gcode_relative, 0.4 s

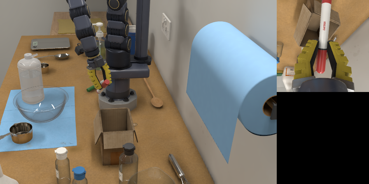R 264 -79 240, 7 27 -96, -38 90 23, 13. Camera 1265 -137 748, -87 15 -48, 16 99 3

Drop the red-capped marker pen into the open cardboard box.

G91 G1 X55.8 Y32.4 Z-13.5 A2.2 B-13.3 C6.3 S10.9
